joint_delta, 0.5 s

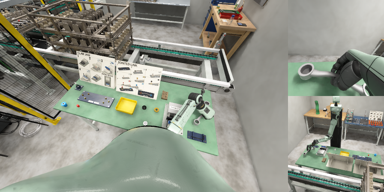R joints 32 21 86 -39 -88 96, 531 -439 909, 30 -22 -93, -59 -81 0, 12, tips 18 37 149, 31 67 150, 8 69 150, -13 49 73. Torso joints 704. Base. Camera 102 10 1674, 57 8 -82, 14 -99 0

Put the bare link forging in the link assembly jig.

R500524573499424440488t504517495i498492497m499493497r500502494 B500500500
